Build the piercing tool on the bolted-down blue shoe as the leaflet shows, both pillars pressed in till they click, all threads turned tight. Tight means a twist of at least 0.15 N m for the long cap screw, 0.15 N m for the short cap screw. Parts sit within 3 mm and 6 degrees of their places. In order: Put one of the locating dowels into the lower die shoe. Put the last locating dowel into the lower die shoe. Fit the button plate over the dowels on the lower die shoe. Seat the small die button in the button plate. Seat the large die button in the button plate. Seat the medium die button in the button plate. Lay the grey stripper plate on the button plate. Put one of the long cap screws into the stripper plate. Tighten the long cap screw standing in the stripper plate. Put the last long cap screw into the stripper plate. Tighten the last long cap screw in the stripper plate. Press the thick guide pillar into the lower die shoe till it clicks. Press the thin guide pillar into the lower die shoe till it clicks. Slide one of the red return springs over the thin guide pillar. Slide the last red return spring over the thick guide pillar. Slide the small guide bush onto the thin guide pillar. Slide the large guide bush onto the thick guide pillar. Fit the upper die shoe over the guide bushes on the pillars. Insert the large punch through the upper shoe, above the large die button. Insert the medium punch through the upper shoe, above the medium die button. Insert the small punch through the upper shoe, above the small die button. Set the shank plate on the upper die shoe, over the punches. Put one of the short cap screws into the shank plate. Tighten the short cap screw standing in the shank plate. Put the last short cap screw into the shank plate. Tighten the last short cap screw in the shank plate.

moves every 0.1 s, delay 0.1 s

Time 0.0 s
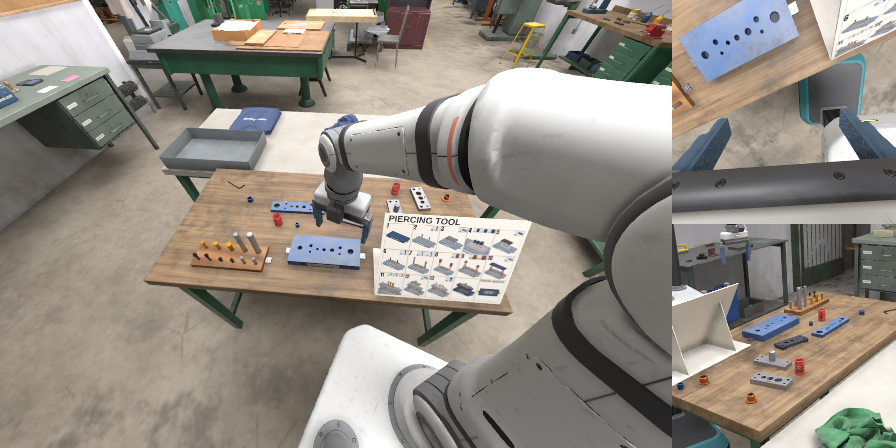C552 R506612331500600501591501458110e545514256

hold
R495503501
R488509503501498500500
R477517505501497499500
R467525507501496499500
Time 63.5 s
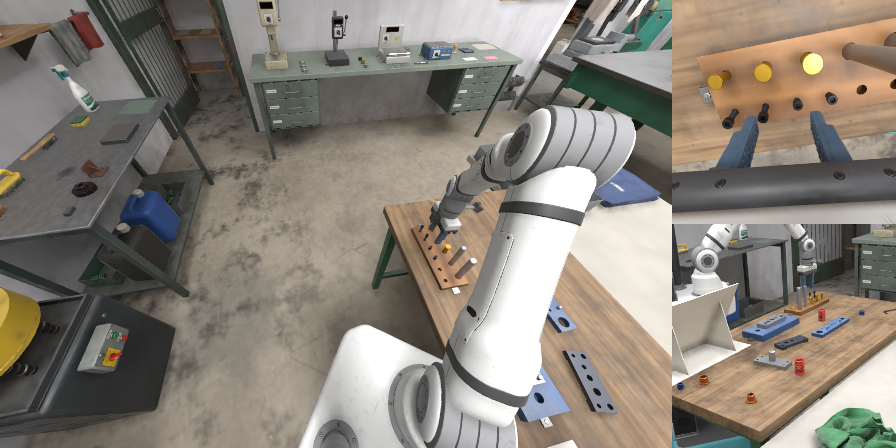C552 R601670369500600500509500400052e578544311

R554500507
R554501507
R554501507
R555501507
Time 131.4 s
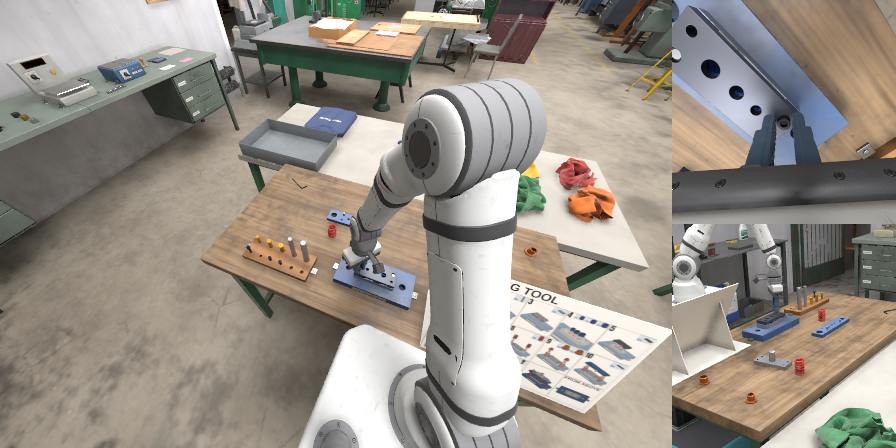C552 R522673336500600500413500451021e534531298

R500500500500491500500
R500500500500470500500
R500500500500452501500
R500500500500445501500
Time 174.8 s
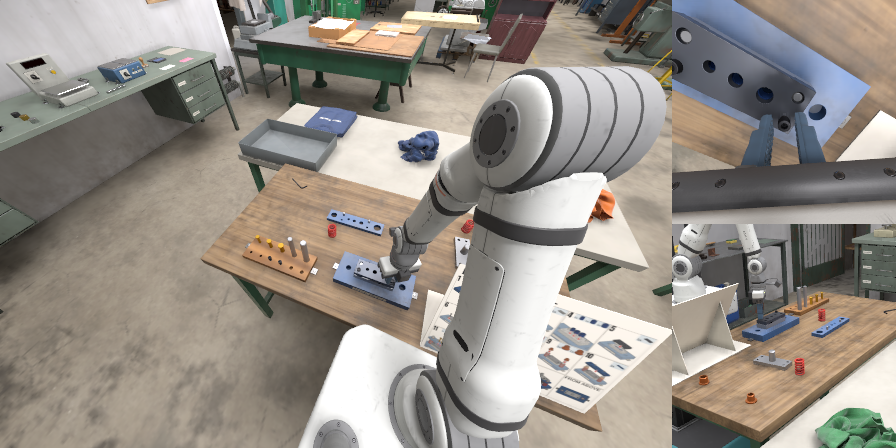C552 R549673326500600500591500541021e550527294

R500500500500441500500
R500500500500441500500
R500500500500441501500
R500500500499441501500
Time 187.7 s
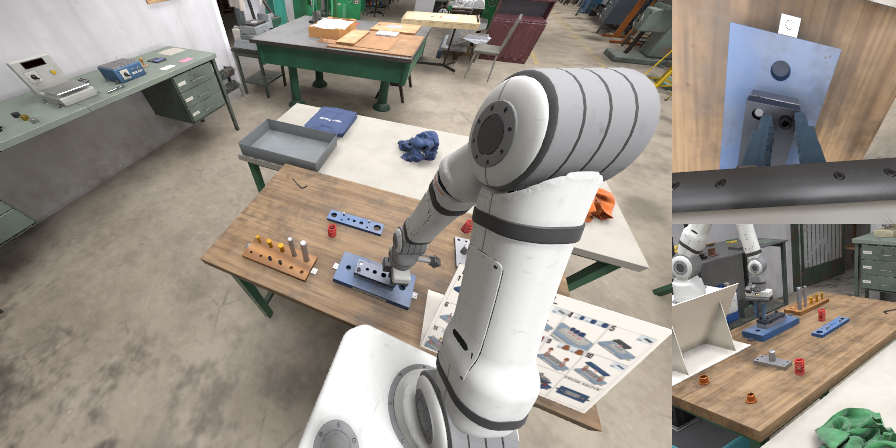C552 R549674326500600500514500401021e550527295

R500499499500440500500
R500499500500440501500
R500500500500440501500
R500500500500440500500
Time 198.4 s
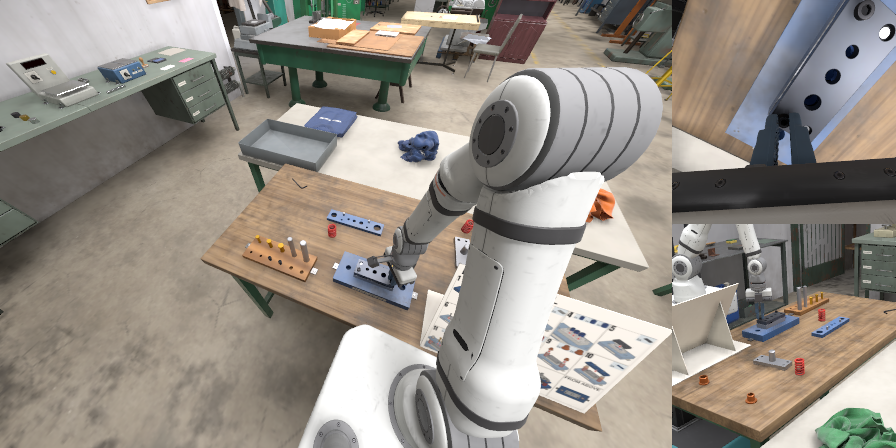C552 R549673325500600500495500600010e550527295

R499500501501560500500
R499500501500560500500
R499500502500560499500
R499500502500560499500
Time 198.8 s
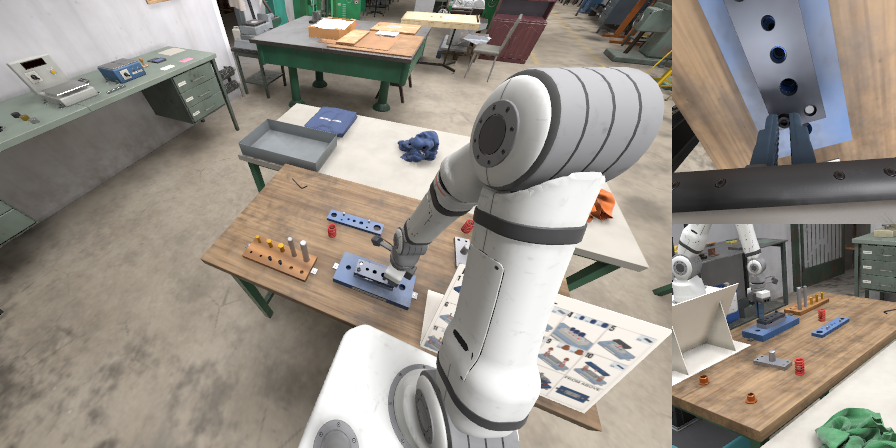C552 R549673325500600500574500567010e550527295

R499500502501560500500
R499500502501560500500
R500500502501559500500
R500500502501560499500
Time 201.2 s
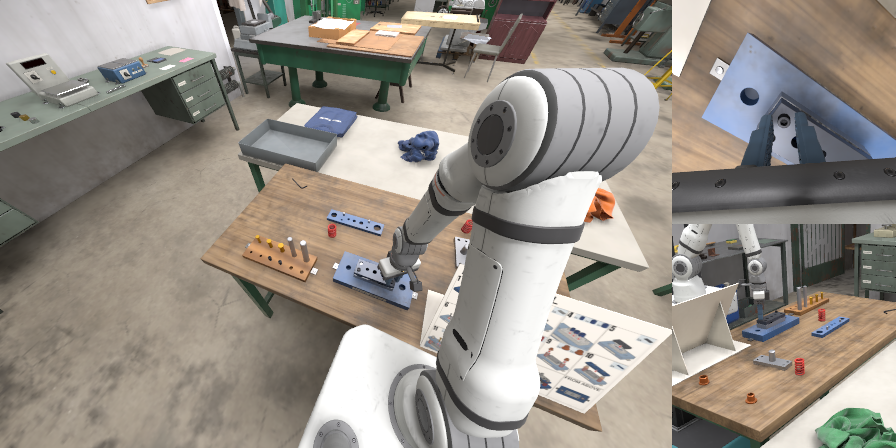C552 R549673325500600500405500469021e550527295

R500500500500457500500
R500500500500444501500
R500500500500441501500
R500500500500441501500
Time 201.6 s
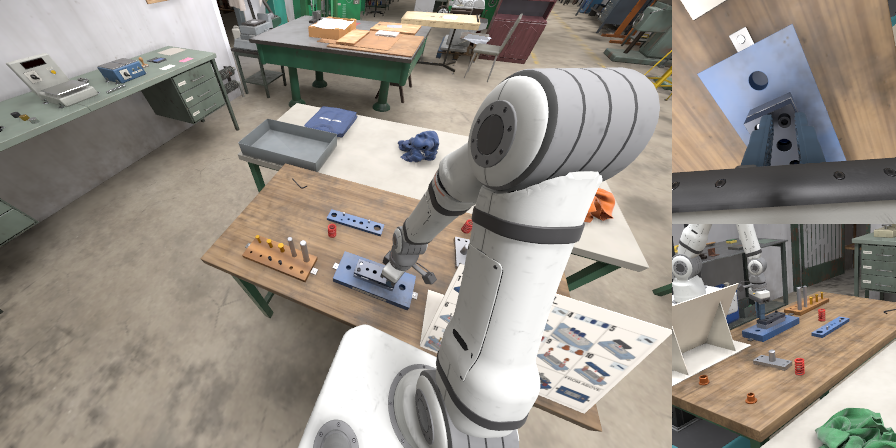C552 R549673326500600500450500413021e550527295

R500500500500440500500
R500500500500440500500
R500499500500440501500
R500499500500441501500
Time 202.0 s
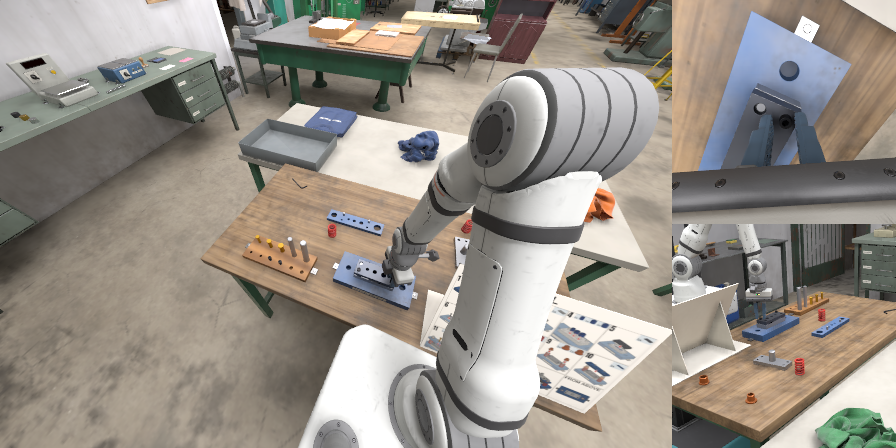C552 R549673326500600500535500406021e550527295

R500500500500441500500
R500500500500440500500
R500500500500440501500
R501500500500440501500
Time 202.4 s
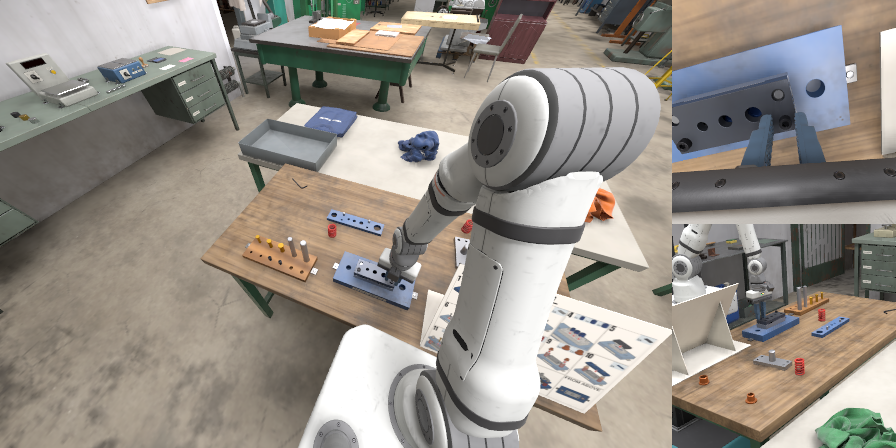C552 R549673326500600500595500467021e550527295

R500500500500441500500
R500500500500441500500
R500500500500440500500
R500500499500440500500
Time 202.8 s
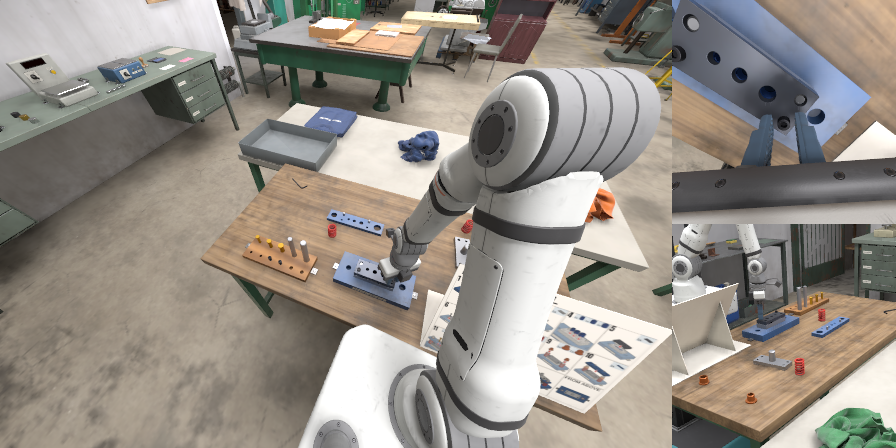C552 R549673326500600500585500552021e550527295

R500499499500440500500
R500499500500441501500
R500500500500441501500
R500500500500440500500
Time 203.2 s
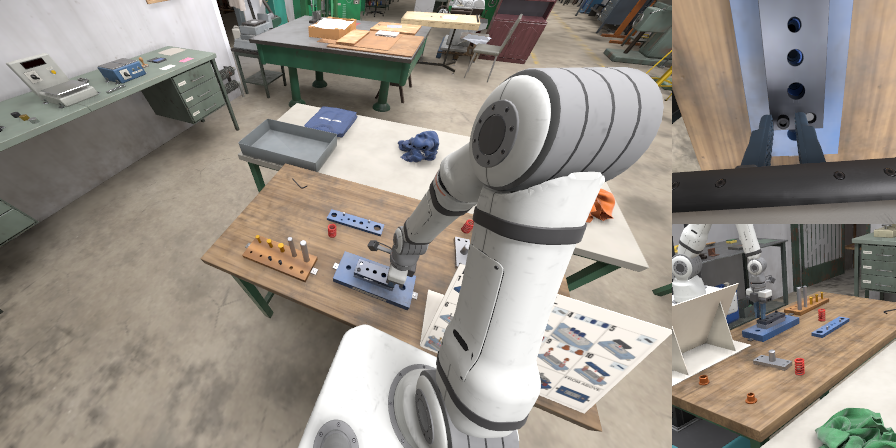C552 R549673326500600500514500599021e550527295

R500500500500440500500
R500500500500440500500
R500500500500441500500
R500500500500441501500
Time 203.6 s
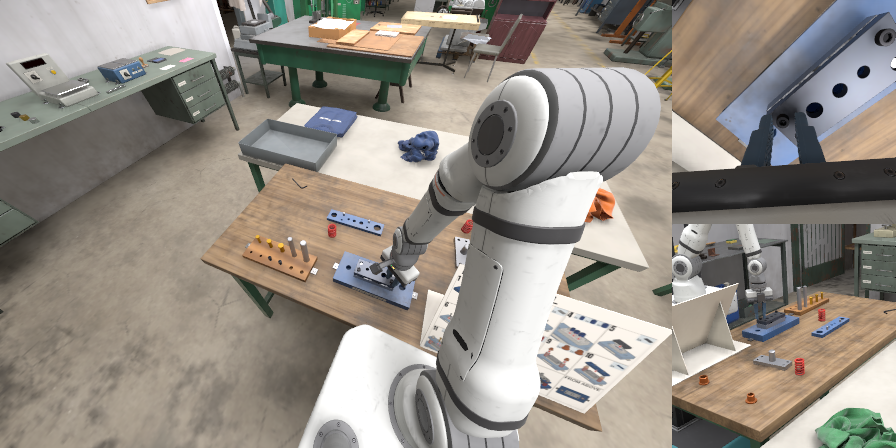C552 R549673325500600500433500574021e550527295

R500500500500442501479
R500500500500460500500
R500499500500483500500
hold
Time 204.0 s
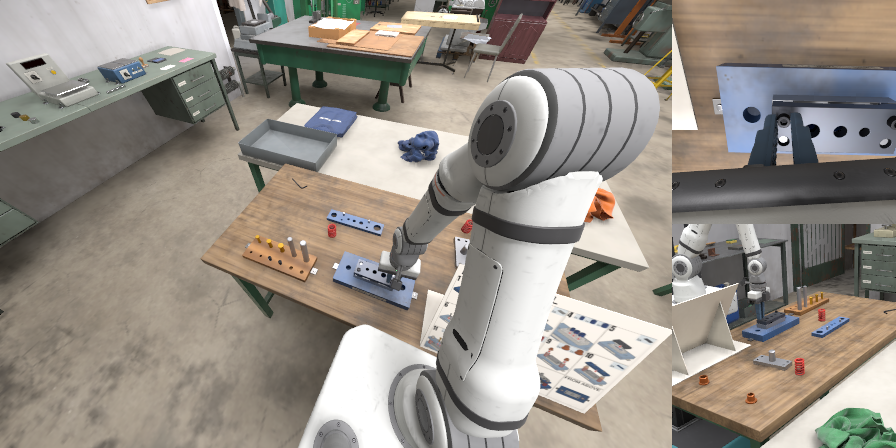C552 R549674325500600500403500525012e550527295

R500499500500502500500
R500499500500520500500
R500499500500543500500
R499499500500557500500
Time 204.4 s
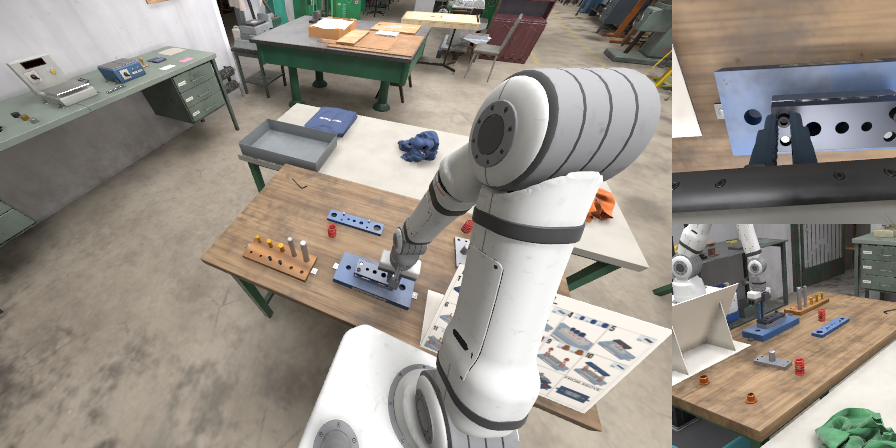C552 R549674325500600500415500553012e550527295

R499499500500560499500
R499499500500560499500
R499499501500560499500
R499499501500560500500
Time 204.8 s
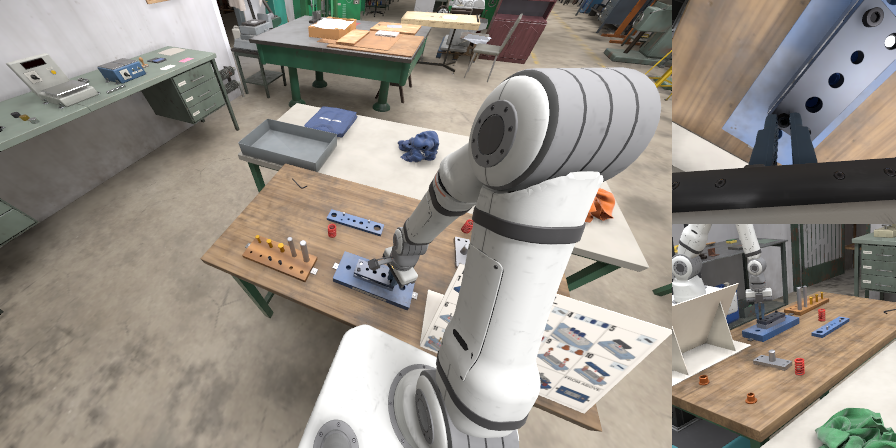C552 R549674325500600500487500599012e550527295

R499499501500560500500
R499499501500560500500
R499499502500559500500
R499499502500559500500
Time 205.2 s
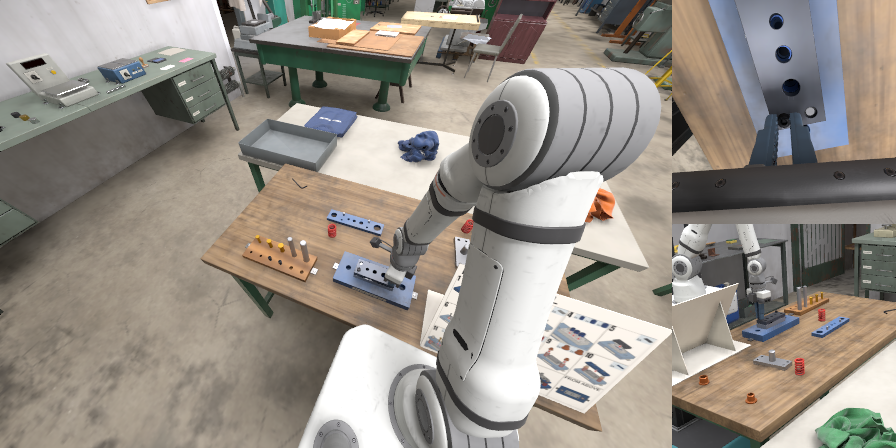C552 R549674325500600500569500573012e550527295

R499499502501560499500
R499499502501560499500
R500499503501560500500
R500499503501560500500
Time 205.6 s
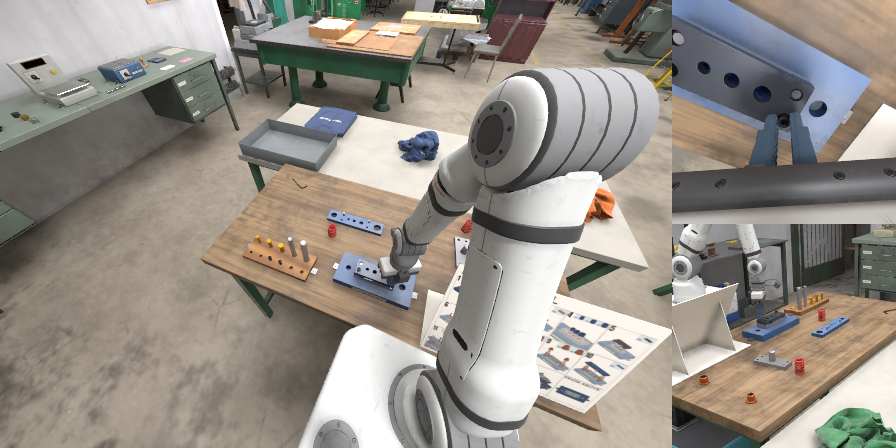C552 R549674325500600500600500493012e550527295

R500499503501560499500
R500499503501560499500
R501499503500560499500
R500499502500560499500
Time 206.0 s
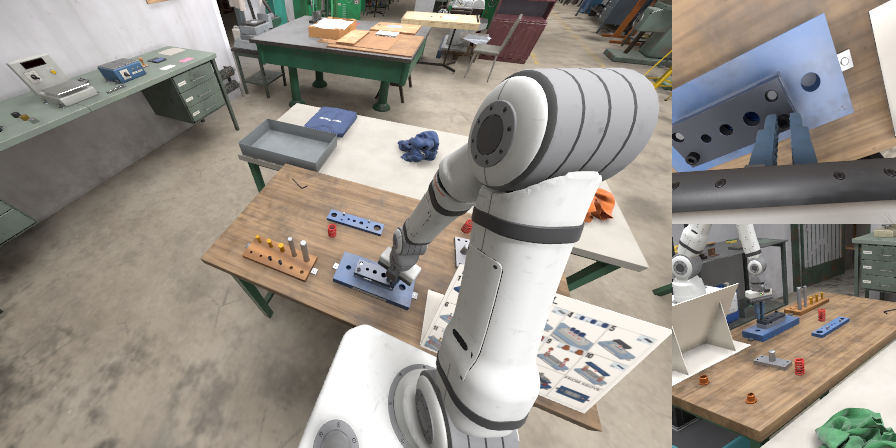C552 R549674325500600500558500418011e550527295

R500499501501560499500
R499499501501560499500
R500500500500488500500
hold
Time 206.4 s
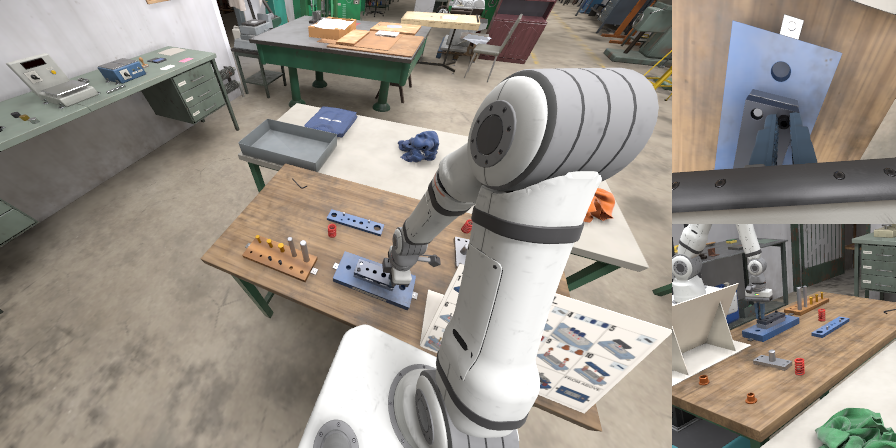C552 R549674325501600500507500400011e550527295

hold
hold
hold
R500500500499515500500
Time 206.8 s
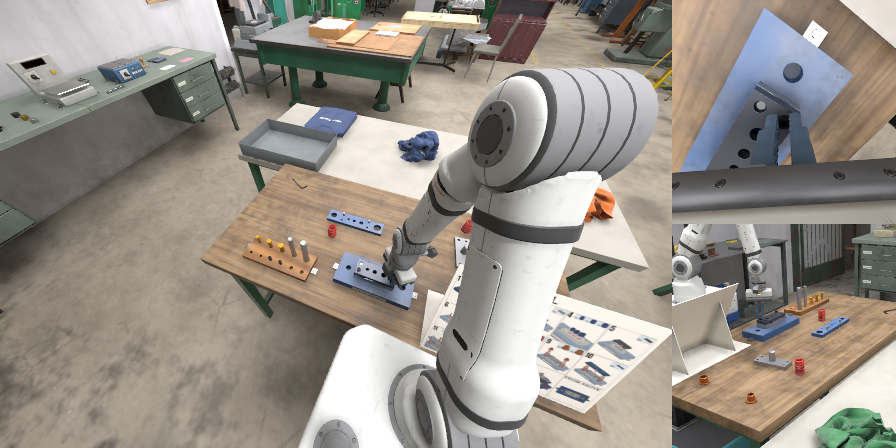C552 R549674325501600500528500404010e550527295

R500500500499531500500
R500500500500539499500
R499500500500540499500
R499500500500540500500
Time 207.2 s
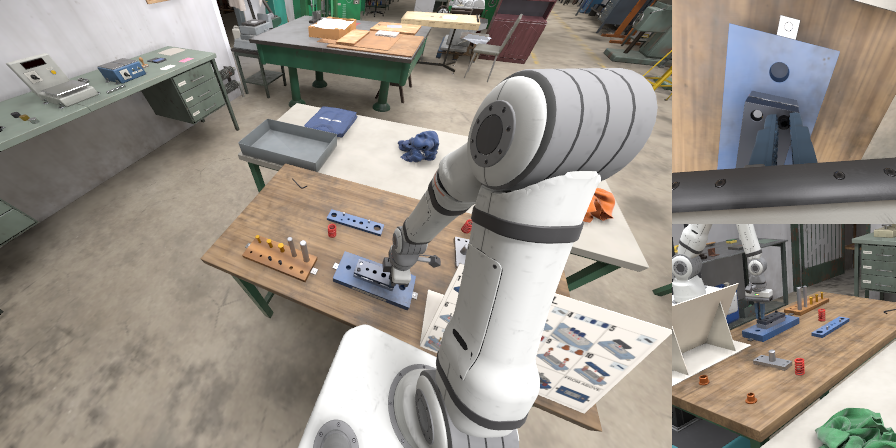C552 R549674325500600499478499402012e550527295

R500500500500540500500
R500500500500539499500
R499500500500536499500
R499500500500523500500
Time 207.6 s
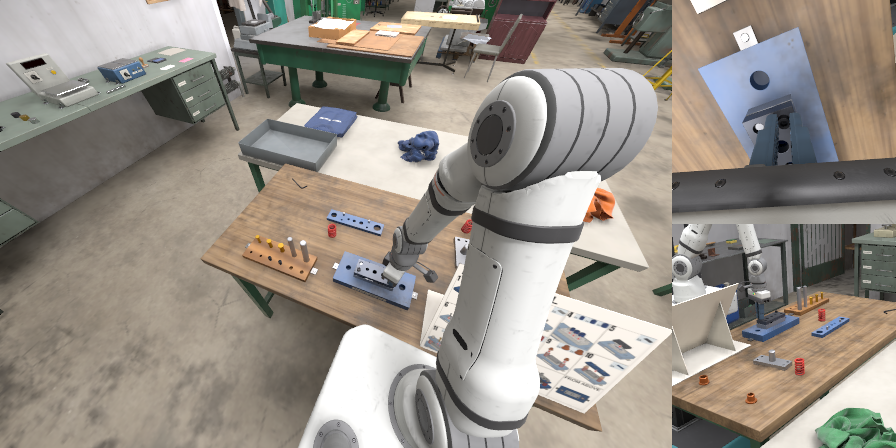C552 R549674325500600499429500430011e550527295

R500500500
hold
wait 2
R500500500500501500512
hold
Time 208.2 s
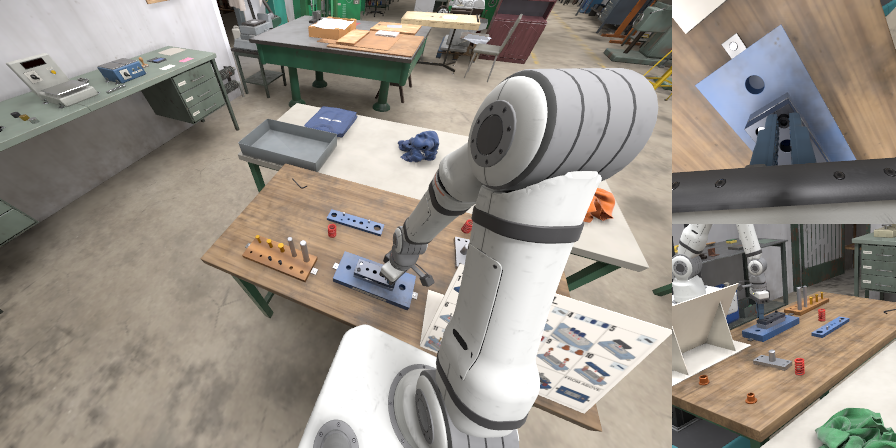C552 R549674325500600499424499435010e550527295

hold
hold
hold
hold
R500490500
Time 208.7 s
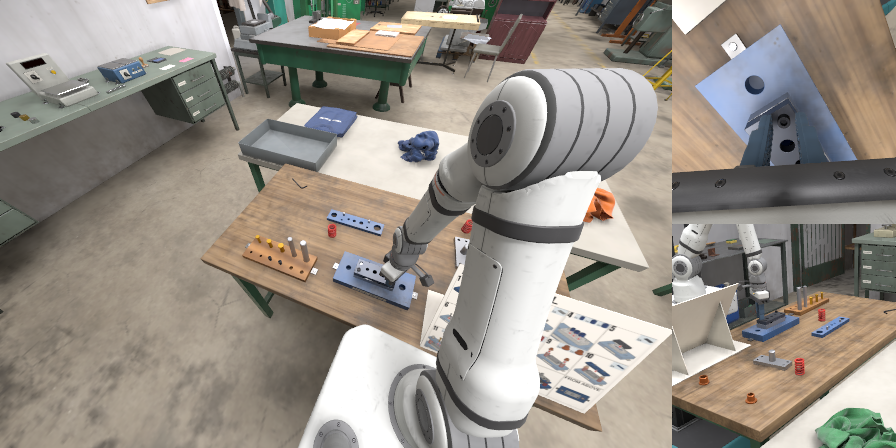C552 R549674325500600499424499436022e550527295

R498479500500497500500
R491471503500486500500
R483469506500473500515
R474474510500465500500
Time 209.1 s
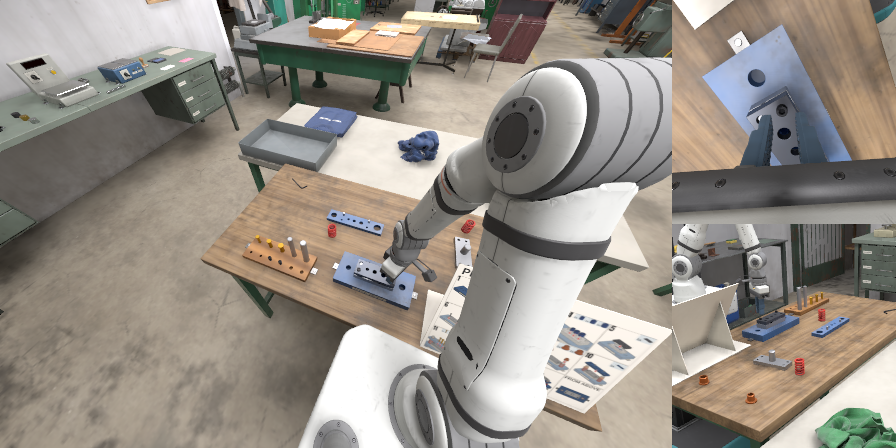C552 R546664326500600499433499425022e548522284

R467481512500463501500
R463487514500462501500
R461492515500462501500
R460495515500462500500
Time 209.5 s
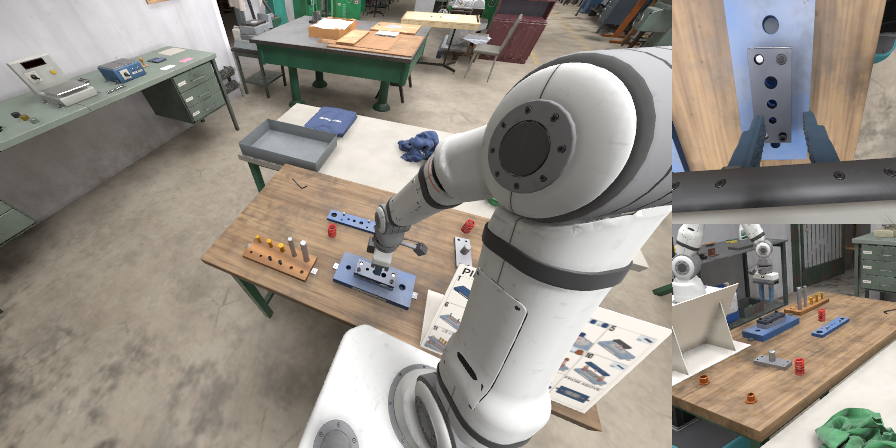C552 R532657332500600500483500401037e542521282

R460497514500463501500
R460497514500463501500
R460497515500462501500
R460497515500462501500
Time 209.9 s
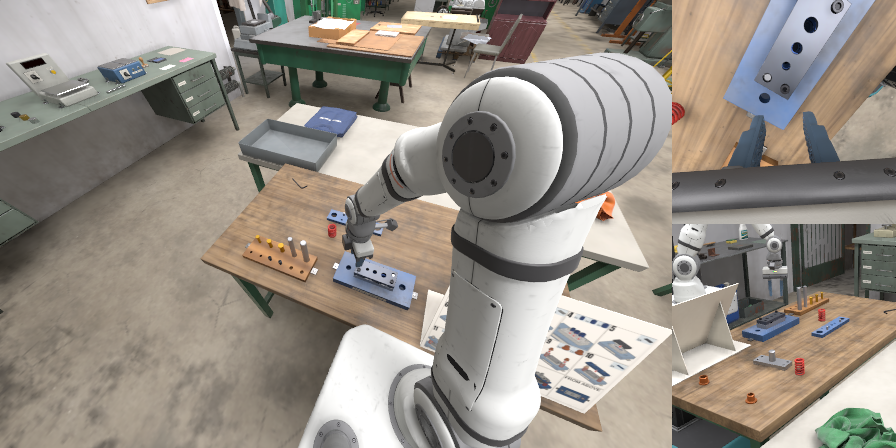C552 R515655338501600500538500408037e534524285

R460498515500462501500
R461497514500462501500
R461497514499462501500
R460497514499463501500
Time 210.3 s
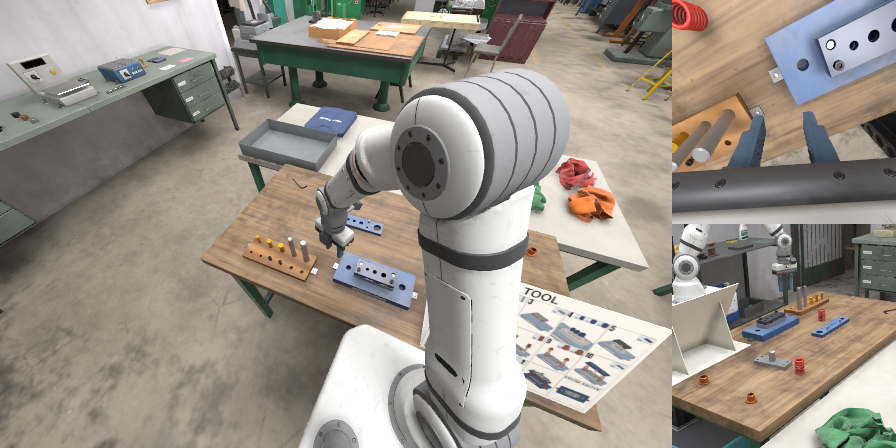C552 R498654344500600500582500443037e526528289

R460498515500463501500
R462497514500464501500
R466497512500467501500
R474498509500475501500
